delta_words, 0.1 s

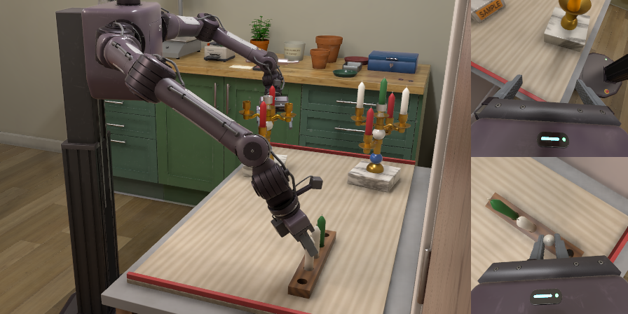R 180 639 1136, 48 87 15, 31 0 -95, 20. L 161 621 2053, 3 73 -69, -100 1 -4, 110. Base. Camera 729, 0 34 94, 100 -1 0

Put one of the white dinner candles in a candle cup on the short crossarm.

R up 2 close 8 L right 0 tipaway 0 B500500500
